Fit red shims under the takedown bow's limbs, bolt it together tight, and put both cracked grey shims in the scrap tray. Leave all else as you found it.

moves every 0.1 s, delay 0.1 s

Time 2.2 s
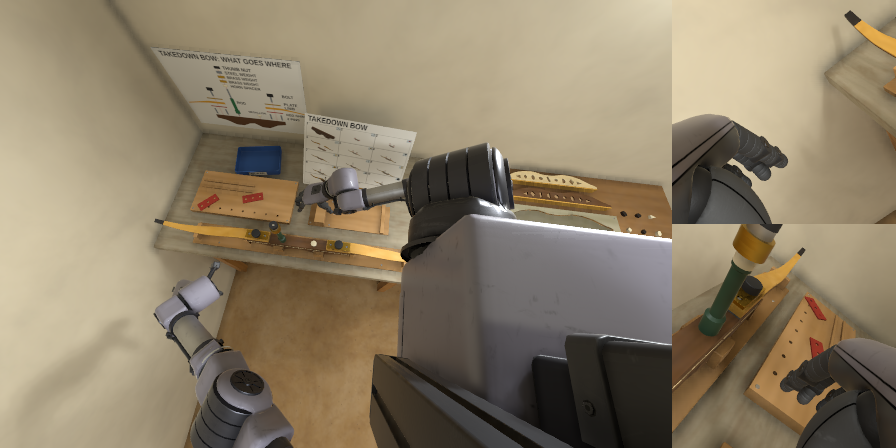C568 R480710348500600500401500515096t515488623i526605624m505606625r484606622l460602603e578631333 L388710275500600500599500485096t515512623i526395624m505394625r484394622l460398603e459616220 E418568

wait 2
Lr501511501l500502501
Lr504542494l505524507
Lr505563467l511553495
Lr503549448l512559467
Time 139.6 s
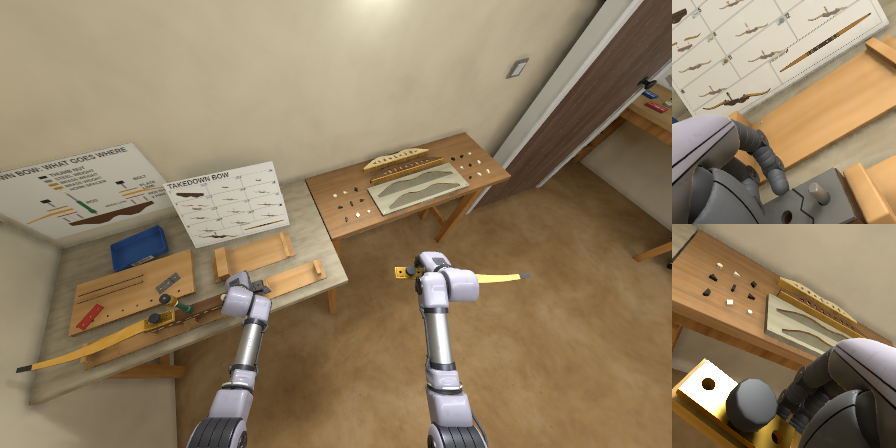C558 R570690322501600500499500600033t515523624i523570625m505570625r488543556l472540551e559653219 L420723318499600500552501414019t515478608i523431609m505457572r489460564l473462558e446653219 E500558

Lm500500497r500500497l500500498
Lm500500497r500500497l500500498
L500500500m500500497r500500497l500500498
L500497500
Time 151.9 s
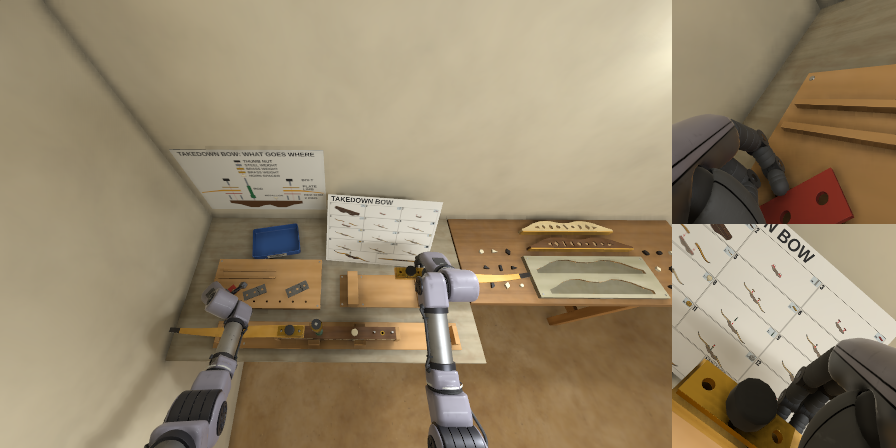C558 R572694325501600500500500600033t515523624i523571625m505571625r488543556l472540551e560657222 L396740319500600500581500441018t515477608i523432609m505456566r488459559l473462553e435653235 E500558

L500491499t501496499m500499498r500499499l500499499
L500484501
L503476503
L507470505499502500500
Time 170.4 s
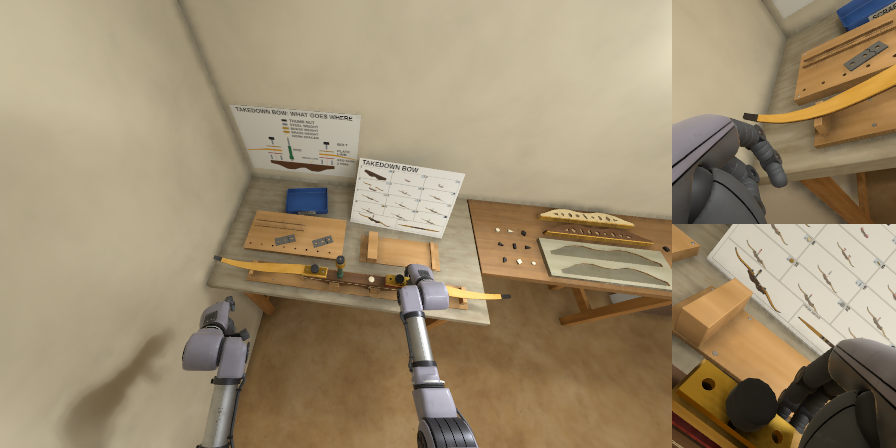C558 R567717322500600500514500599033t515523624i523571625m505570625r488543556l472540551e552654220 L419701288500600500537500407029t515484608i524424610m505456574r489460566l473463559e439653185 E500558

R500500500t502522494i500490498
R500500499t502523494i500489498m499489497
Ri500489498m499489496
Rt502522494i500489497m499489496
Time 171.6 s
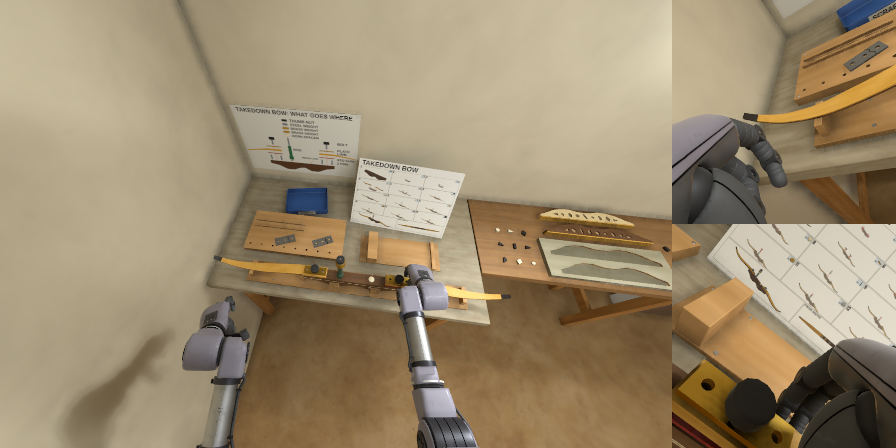C558 R567718322500600500514500599033t515523624i523571625m505570625r488543556l472540551e552654220 L419701288500600500537500407029t515484608i524424610m505456574r489460566l473463559e439653185 E500558

Lt500501503i500497504m500500503
Lt500507511i501489512m500496520
Lt500518515i502478515m500478541
Lt500524511i502476509m500453545
Lt500520503i501487502m500450527
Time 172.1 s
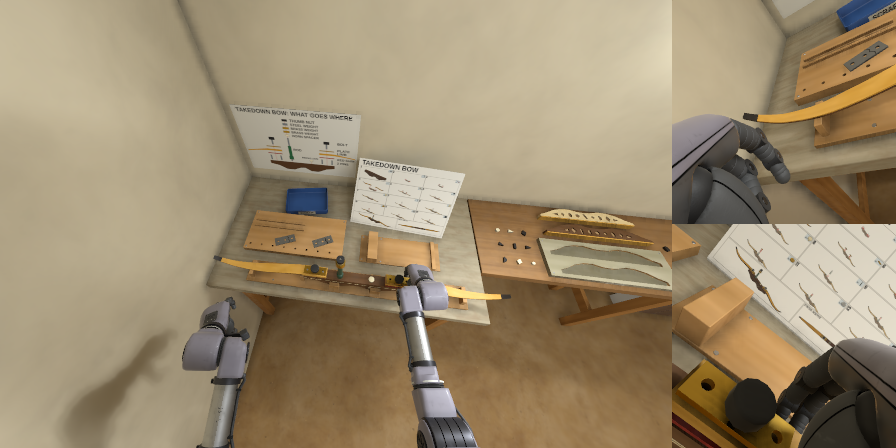C558 R567718322500600500514500599033t515523624i523571625m505570625r488543556l472540551e552654220 L419701288500600500537500407057t515497623i525404625m505445608r489460566l473463559e439653185 E500558

Li501494499m500460508
Lm500479500
hold
hold
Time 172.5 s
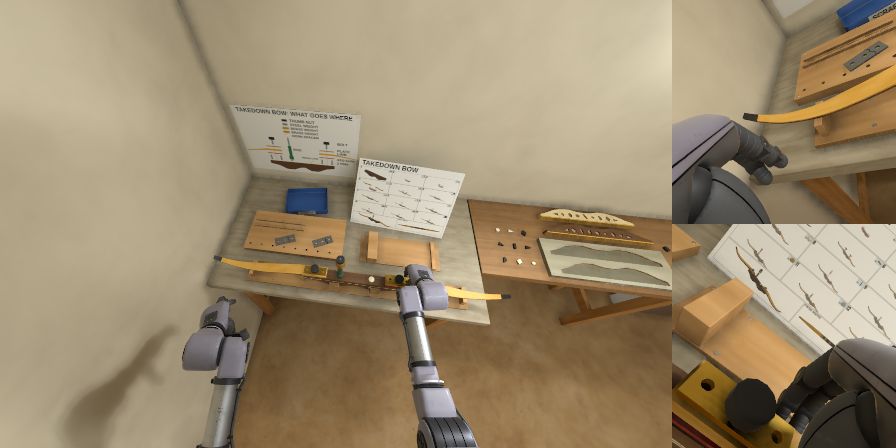C558 R567718322500600500514500599033t515523624i523571625m505570625r488543556l472540551e552654220 L419701288500600500537500407096t515512623i526394624m505395625r489460566l473463559e439653185 E500558

R500501500t502517496i500492498m499491497
R500504500
R500505500i500492498m499492497
R500505500t501513497i500494499m499494498
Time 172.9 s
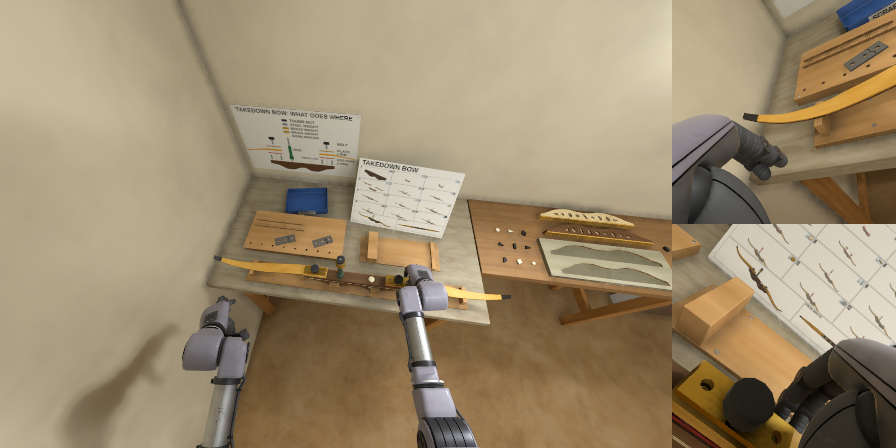C558 R567719322500600500514500599033t516522624i523571625m505570625r488543556l472540551e552654220 L419701288500600500537500407096t515512623i526394624m505394625r489460566l473463559e439653185 E500558

Rt500505500i500498500m500498500
R500502500t499500500i500501500m500501500
Rt500499500m500501500
Ri500501500m500501500
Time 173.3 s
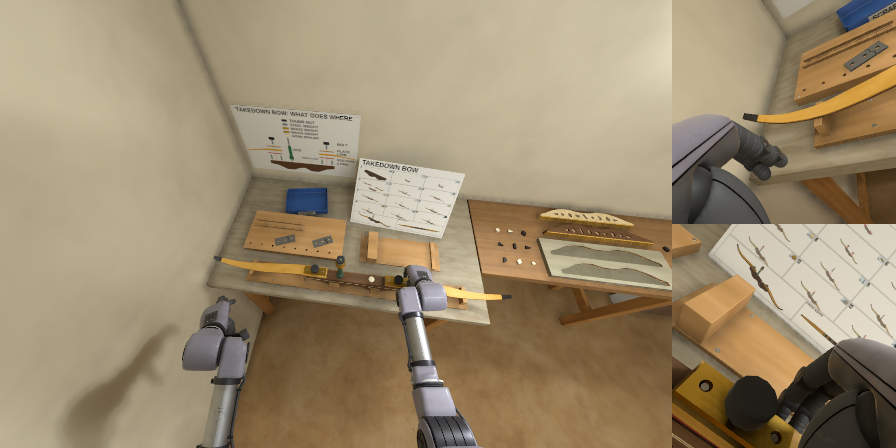C558 R567720322500600500514500599036t515521625i523572626m505571625r488543556l472540551e552654221 L419701288500600500537500407096t515512623i526394624m505394625r489460566l473463559e439653185 E500558

Ri500501500m500501500
Rt500498500i500503500m500503500
Rt500494500i501506500m500506500r500499503l500499502
Rt500493500i501506500m500507500r500499505l501498505
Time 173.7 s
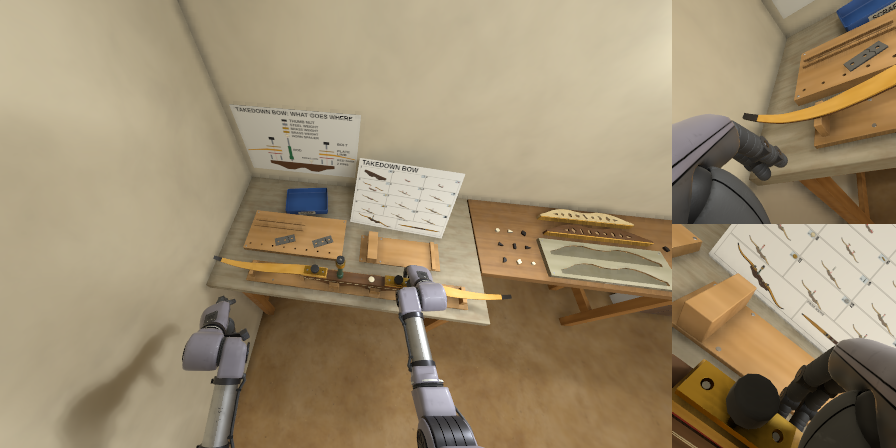C558 R567720322500600500514500599042t515518625i523575626m505575625r488543557l472540551e552654221 L419701288500600500537500407096t515512623i526394624m505394625r489460566l473463559e439653185 E500558

Rt500496500r500499505l501497506
Rm500502500r500499505l500498505
Rr500499504l500500504
R500497500r500498504
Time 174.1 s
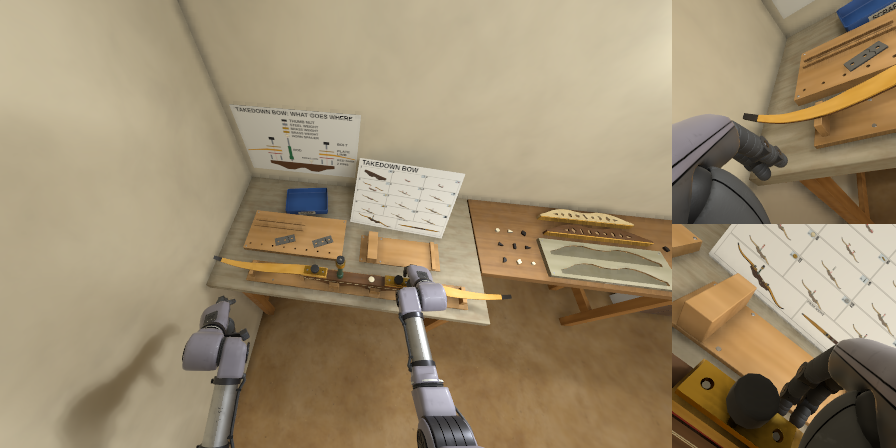C558 R567720322500600500514500599050t515514625i523579625m505580625r489541564l473537558e552654221 L419701288500600500537500407096t515512623i526394624m505394625r489460566l473463559e439653185 E500558

R500485500
R500473500
R500467500
R500468500
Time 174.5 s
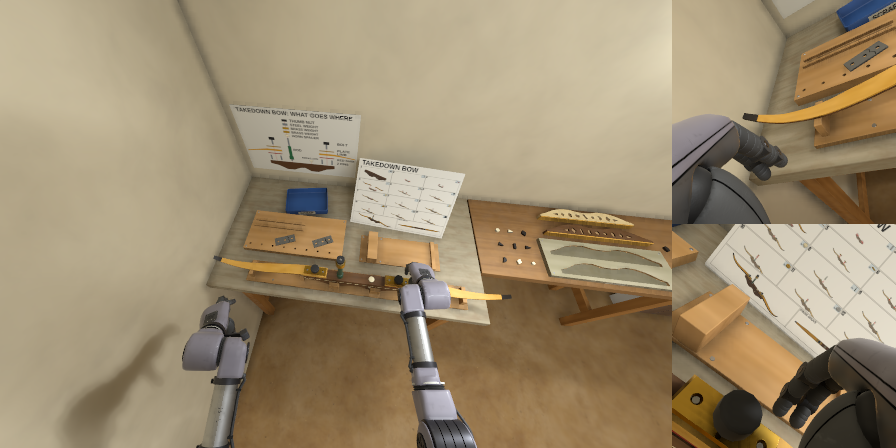C558 R567711322500600500514500599050t515514625i523579625m505580625r489540566l473538559e551654219 L419701288500600500537500407096t515512623i526394624m505394625r489460566l473463559e439653185 E500558

R500480500
hold
hold
R501500501
B501500499
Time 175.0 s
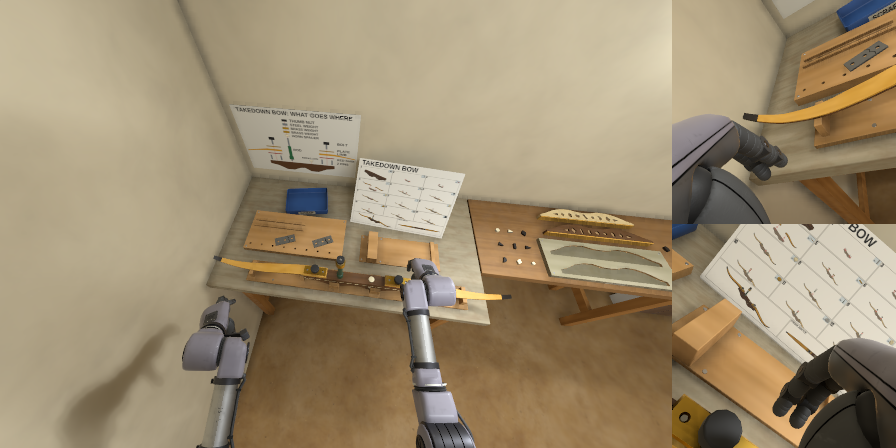C558 R567706322500600500514500599050t515514625i523579625m505580625r489540566l473538559e551654219 L419701288500600500537500407096t515512623i526394624m505394625r489460566l473463559e439653185 E500558

B510499492
B525498479
B540497467
B546496461
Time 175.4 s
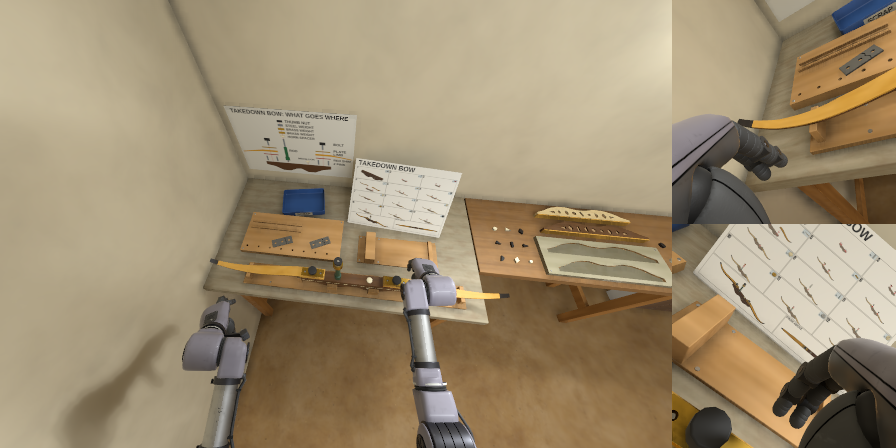C559 R571708324500600500516500599050t515514625i523579625m505580625r489540566l473538559e554656223 L422703292500600500536500407096t515512623i526394624m505394625r489460566l473463559e440656192 E500558

B543496464
R500501498 B532497473
hold
hold
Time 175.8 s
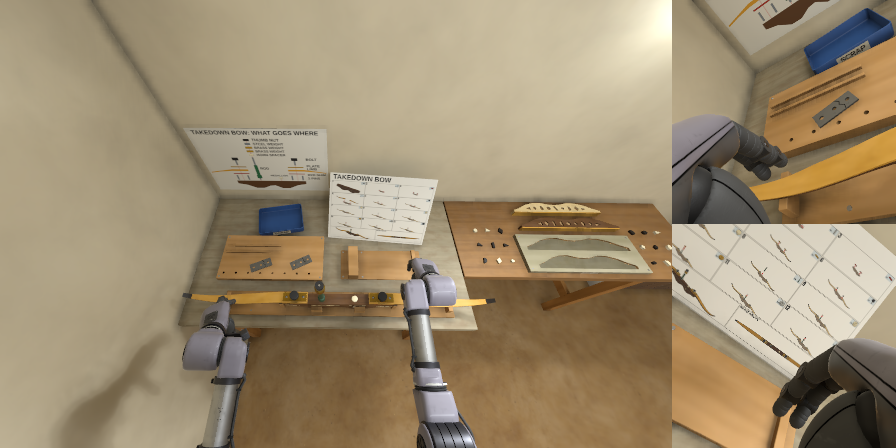C557 R569707327500600500515500599050t515514625i523579625m505580625r489540566l473538559e552655222 L420702293499600500537500407096t515512623i526394624m505394625r489460566l473463559e439655189 E500558

hold
hold
hold
hold
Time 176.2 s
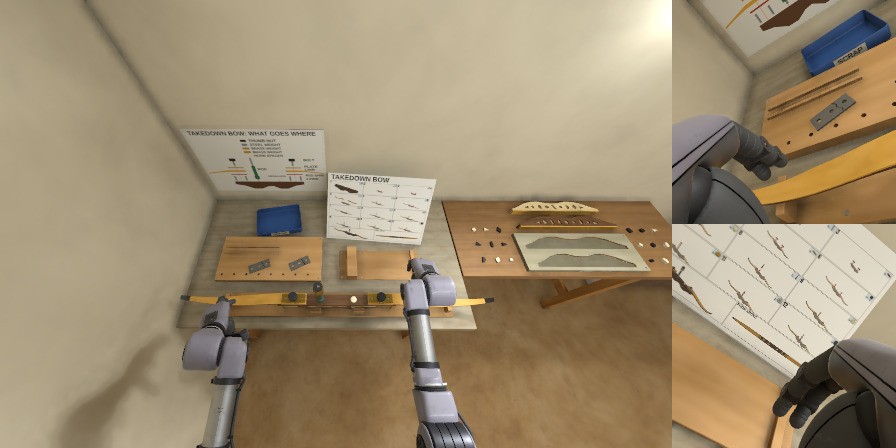C558 R567704324500600500512500599050t515514625i523579625m505580625r489540566l473538559e553653220 L420700287500600500539500408096t515512623i526394624m505394625r489460566l473463559e441652184 E500558

hold
hold
R497500500500492500500t500502500i500498500m500498500 L507500506500508500500t500493502i500502501m500502500
R493499499500484500500t500505500 L515501512500516500500t500490501i499505501m500505500
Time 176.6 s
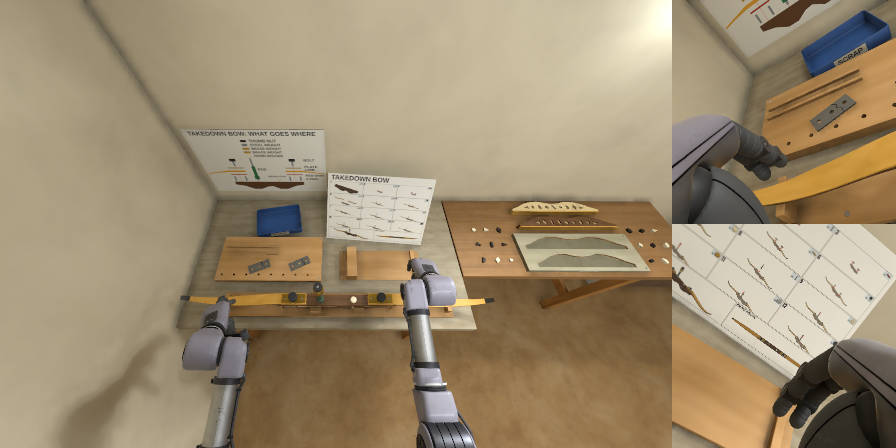C558 R567704324500600500511500599050t515514625i523579625m505579625r489540566l473538559e553653220 L420700287500600500538500407096t515512623i526394624m505394625r489460566l473463559e441652185 E500558

R492498500500481500500t501515498i499493499m500493499r500501498l500500498 L519501515500519500500t500487501i499508501m500508500
R492499500500480500500t500502500i500499500m500499500r500501500l500499500 L518501515500519500500t500489500i499509500m500510500
R492500499500481500500t500497500r500500501 L517501514500518499500t500489500i499509500m500511500
R492499499500481501500 L518501515500519499500t500489500i499510500m500511500
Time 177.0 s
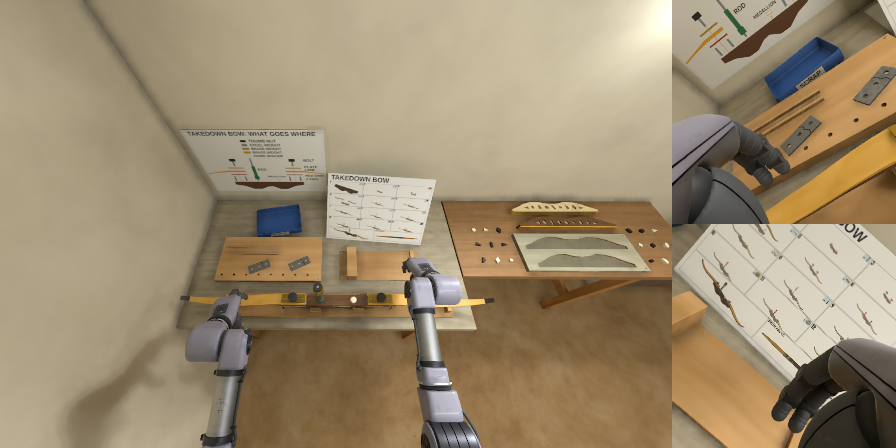C558 R563704323501600500483500599038t515522624i523575625m505575625r489540565l473537559e556653221 L427700293499600500511500401077t515497624i525405625m505404625r489460566l473463559e442654190 E500558

R491499500500481501500l500500501 L518501514500519500500t500489500i499510500m500511500
R492499500500481500500 L518501514500519500500t500494500i499511500m500511500
R492499499500481500500 L517500514500518499500t500496500i499510500m500510500
R492499499500481501500 L517501514500518499500t500497500i500505500m500505500
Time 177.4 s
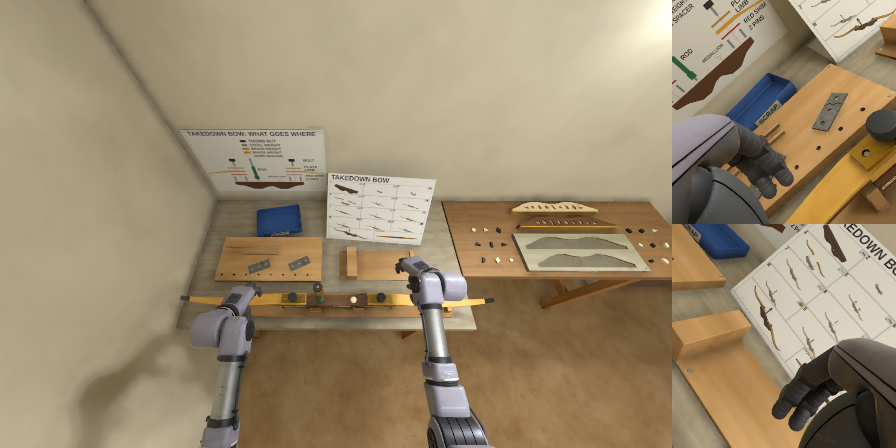C558 R560704323501600500456500590044t515517624i523576625m505577625r489540566l473537560e560652223 L435701300499600500483500401052t515486624i524418625m505418625r489460566l473463559e443654198 E500558

R492499500500481501500 L517501514500519500500t500501500i500501500m500501500
R493499500499481501500 L518500515500519499500t500495500i500502500m500502500r500500499l500500499
R492499499499481500500 L517501514500518499500t499500500i500502500r500500501l500500501
R491499500500481500500 L517501514500518500500t500498500l500500501
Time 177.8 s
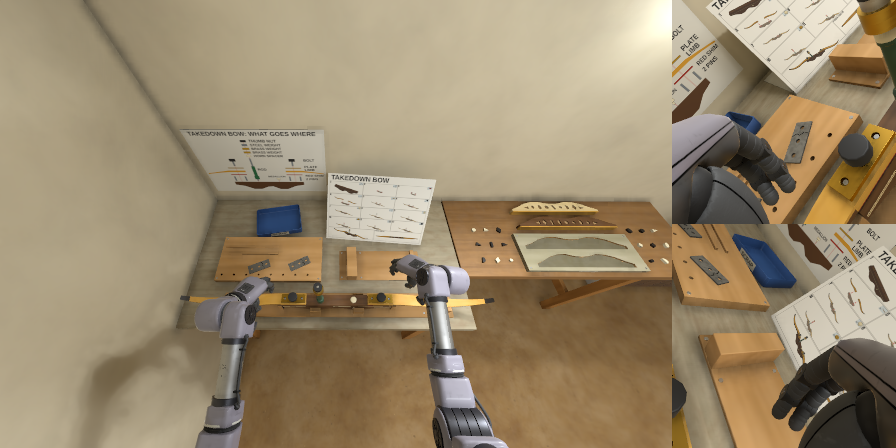C558 R556703323500600500433500574044t515517624i523576625m505577625r489540566l473537560e562651228 L443701306500600500457500410045t515483624i523422626m505422625r489460565l473463559e443654207 E500558

R491500499500481501500 L517501514500519500500t500501500r500500501
R492499500500481501500 L516500514500518499500
R493499500500481500500 L510500508500511499500
R492499499499481500500
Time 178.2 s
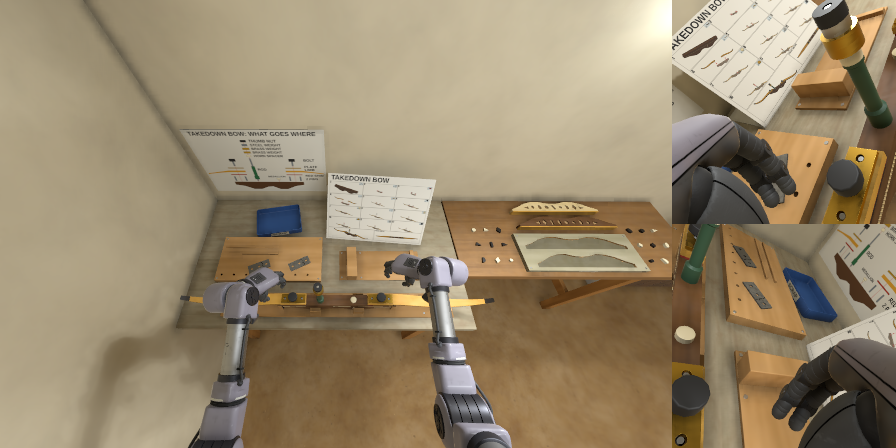C558 R553703323500600501414500552044t515517624i523576625m505577625r489540566l473537560e563648234 L449702312500600500435500424045t515483624i523423626m505424625r489460566l473463560e444653216 E500558

R492499498499481500500
R492499499500481500500 L500500500
R491499500500481500500
R491499500500481500500
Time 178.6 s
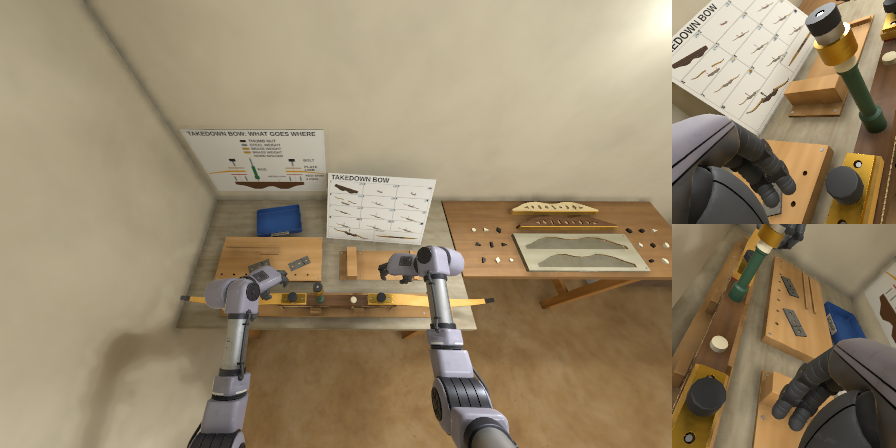C558 R549703322500600501403500526044t515517624i523576625m505577625r489540566l473537560e561645241 L450702312500600500434500425045t515483624i523423626m505424625r489460566l473463560e444653216 E500558

R492499500499481500500
R492499499499481500500
R492499500500481500500
R491499499500481500500
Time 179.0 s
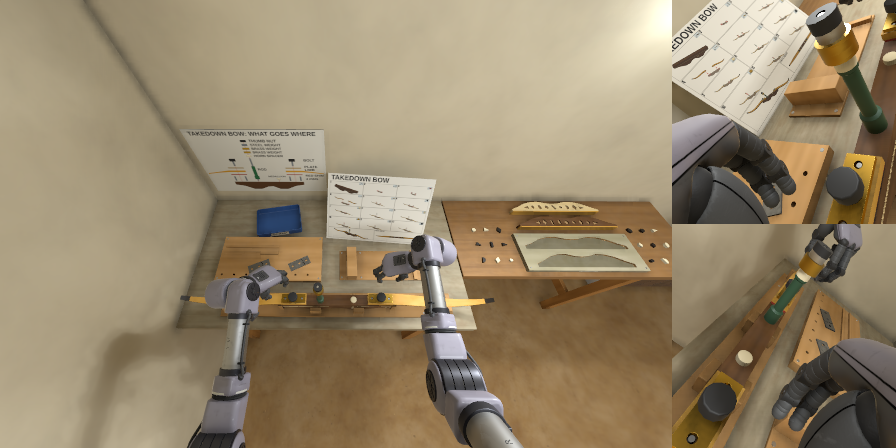C558 R546702322500600500400500497044t515517624i523576625m505577625r489540566l473537560e558641249 L450702312500600500434500425045t515483624i523423626m505424625r489460566l473463560e444653216 E500558

R492499500499482500500
R492499500499481500500
R492499500500481500500
R492499499500481500500
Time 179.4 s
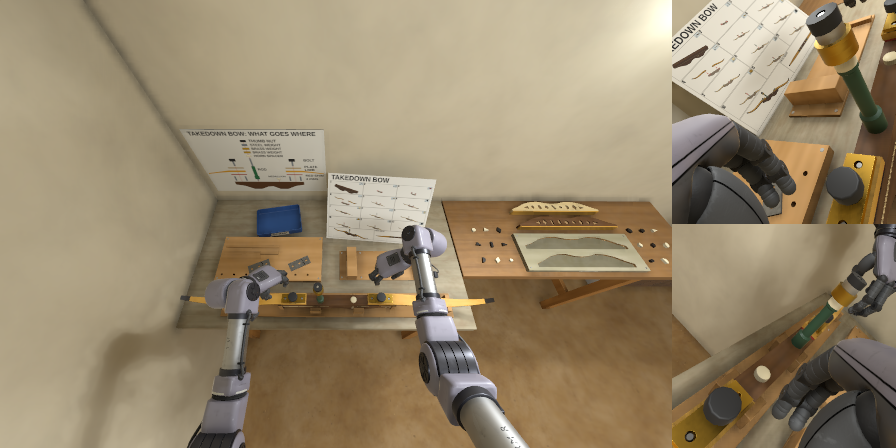C558 R542702322500600500405500469044t515517624i523576625m505577625r489540566l473537560e554636257 L450701312500600500434500425045t515483624i523423626m505424625r489460566l473463560e444653216 E500558

R491499499500481500500
R491499500500481500500
R492499499500481499500
R492499499500482499500
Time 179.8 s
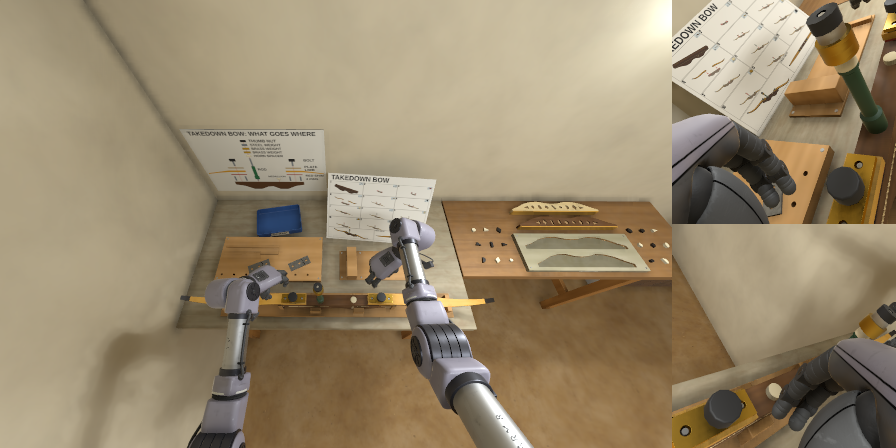C558 R539702321500600500417500444044t515517624i523576625m505577625r489540566l473537560e549629264 L450702312500600500434500425045t515483624i523423626m505424625r489460566l473463560e444653216 E500558

R495499500500489500500
hold
hold
hold
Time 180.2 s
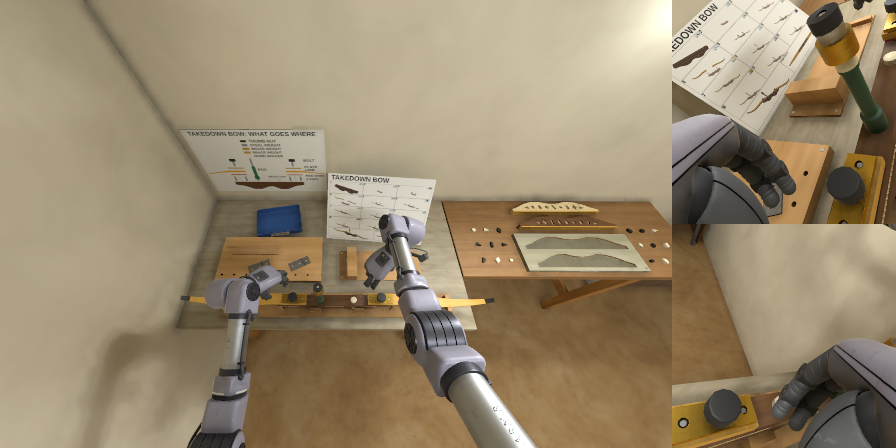C558 R537701321500600500426500433044t515517624i523576625m505577625r489540566l473537560e547626267 L450702312500600500434500425045t515483624i523423626m505424625r489460566l473463560e444653216 E500558

hold
hold
L500501499
hold
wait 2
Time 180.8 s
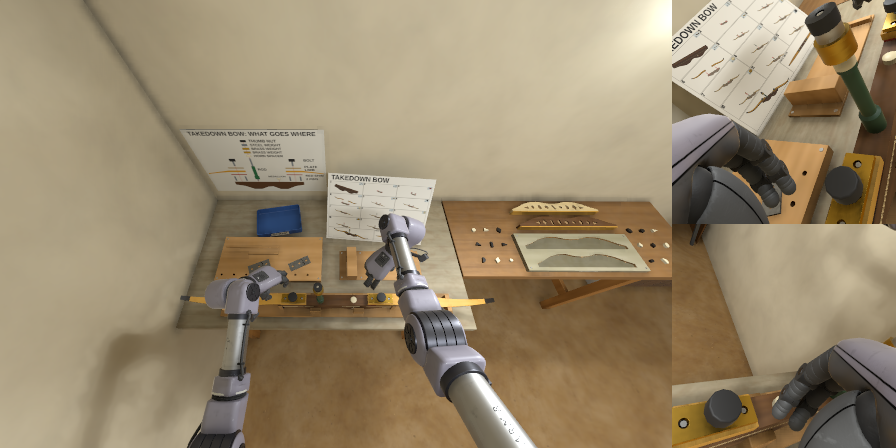C558 R537702321500600500425500433044t515517624i523576625m505577625r489540566l473537560e547626266 L450702311500600500434500425045t515483624i523423626m505424625r489460566l473463560e444653216 E500558

R503504485500504500500t500501500i500499500 L515503497500505500500t500499500
R507508469499508500500m500499500 L531507493500510501500i500501500
R509513464499509499500 L533511490500508501500
R506515477500507500500 L522514495500502500500
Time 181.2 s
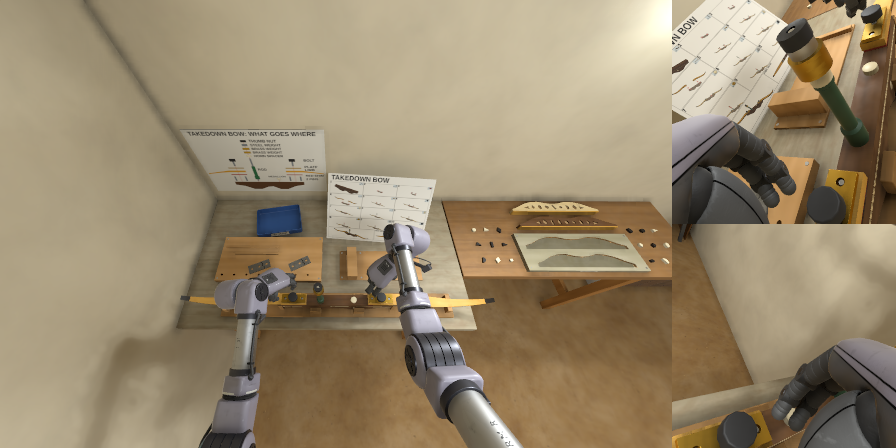C558 R540704312501600500420500440043t515518624i523576625m505576625r489540566l473537560e549638253 L460705309500600500427500432044t515483624i523424626m505424625r489460566l473463560e452653216 E500558

R501517489 L510516499500497500500
R501519496 L504519500500493500500
R501516499500491500500 L501516500500492500500
R500508500500474499500
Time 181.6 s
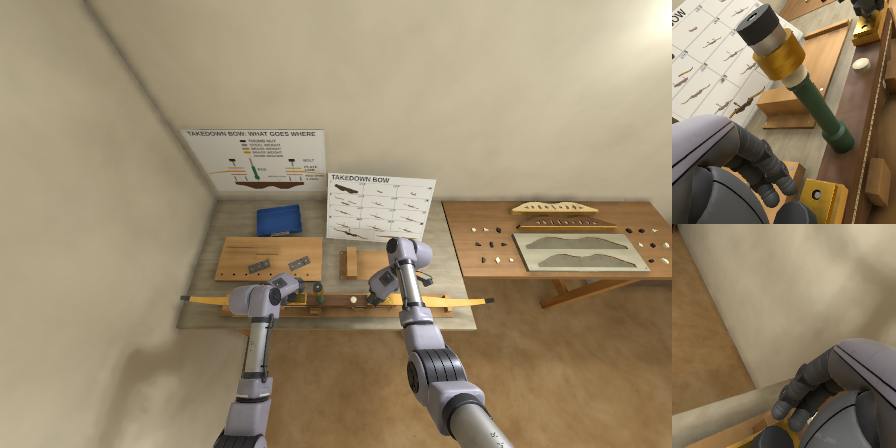C558 R540712309500600500421500439043t515518624i523576625m505576625r489540566l473537560e549639252 L462712309500600500433500426044t515483625i523424626m505424625r489460566l473463560e456653214 E500558

R499501501500462500500
R498499501500458500500
R500499499500466500500
R499499499500482499500
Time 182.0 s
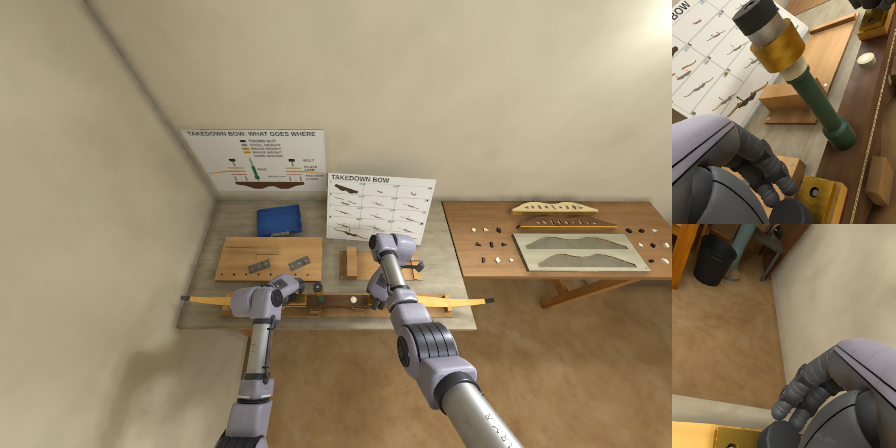C558 R540712309499600500463500407043t515518624i523576625m505576625r489540566l473537560e543629263 L462712309500600500433500425044t515483625i523424626m505424625r489460566l473463560e456653214 E500558

L500501499
hold
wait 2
Rt500502500i500498500m500498500 L500499500t500498500i500502500m500502500
R500499500t500505500i500495500m500495500 Lt500495500i499505500m500505500
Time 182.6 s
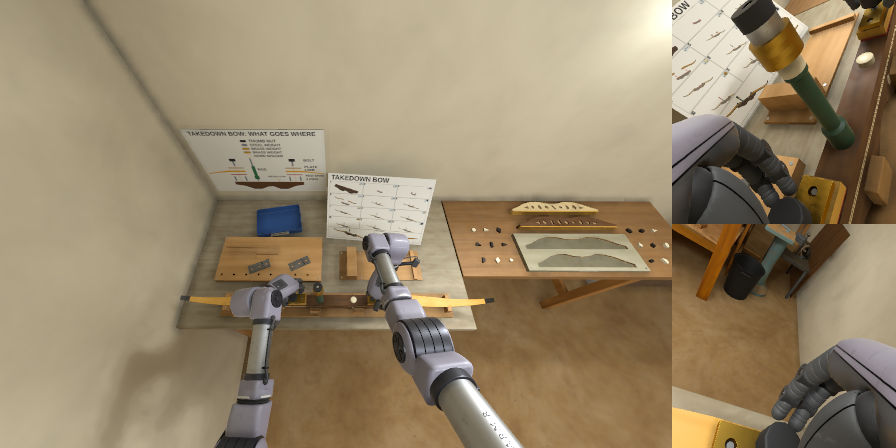C558 R540712309501600500467500405042t515518624i523576625m505576625r489540566l473537560e542628263 L462712309500600500433500425044t515482625i523424626m505424625r489460566l473463560e456653214 E500558

Ri500495500m500495500 Lt500492500i499505500m500508500
R500500500t500504500i499495500m500495500 Lt500495500i499506500m500505500
Rt500504500i499495500m500495500 Lt500496500i499506500m500505500
R500500500500504500500t500504500i500495500m500495500 L501500500500504500500t500500499i500501500m500501500
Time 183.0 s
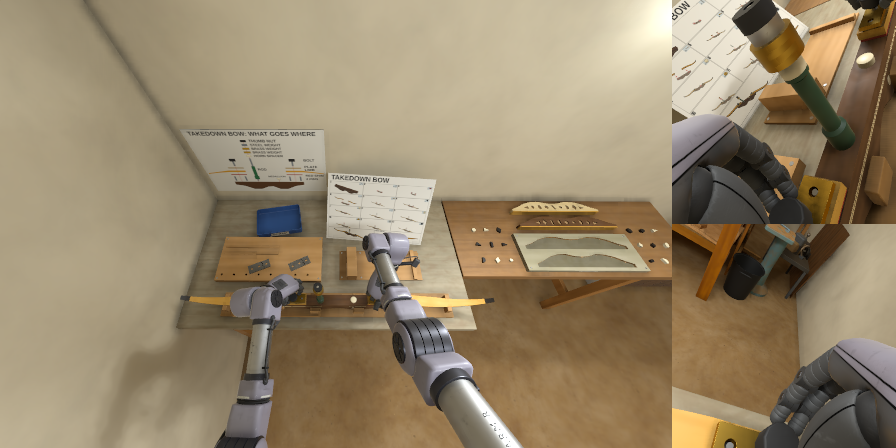C558 R540712309501600500467500405031t515523624i522569626m505570625r489540566l473537560e542628263 L462712309500600500433500425030t515476625i522431626m505431625r489460566l473463560e456653214 E500558

R500501500500523500500t500504500 L501501500500523500500t501486497i500506498m500506498r500500499l500500499
R500501500500544500500t501516496i499492498m500493498r500500498l500500499 L500501500500543500500t503473491i499513496m500512495r500500497l500500497
R500501500500555501500t503531489i499484495m500487494r500500497l500500497 L499500501500555500500t503467488i499516495m500515494
R500501500500556501500t504533487i499483494m500486493r500500497 L500500501500557500500t503466486i499517494m500516493r500500497l500500497
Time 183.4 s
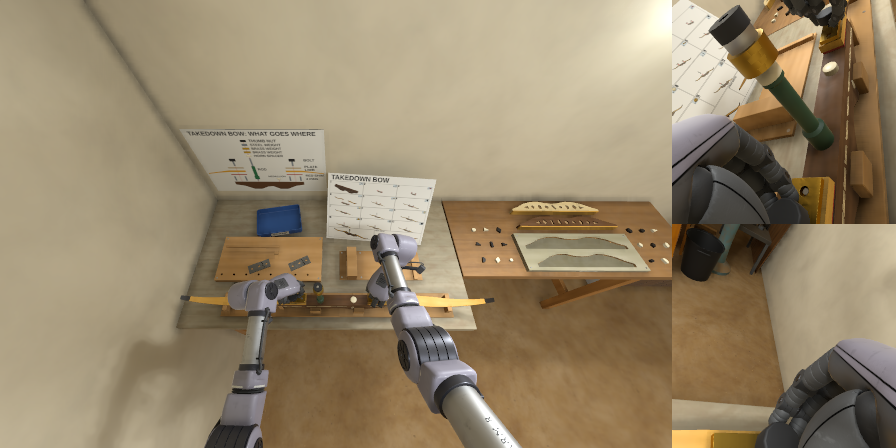C558 R540712309501600500431501428025t514526624i522567626m505565625r489540565l473537559e548638254 L462712308499600500409499460024t516472624i522433625m505434624r489460564l473463558e449651226 E500558

R500501500500556501500t504526490i499486495m500490495r500500497l500500497 L500500501500556499500t503465485i499518494m500516493r500500497l500500498
R500500500500557501500t504522493i499489497m500492497r500500497l500500498 L500500501499557499500t503466486i499517495r500500497l500500498
R500500500501557501500t504518495i499491498m500494498r500500497l500500498 L500500501499557500500t502471488i499514495m500513494r500500497l500500498
R499500500501557501500t503512497i499493499m500496499 L501500501500557500500t501479493i499510497m500509496
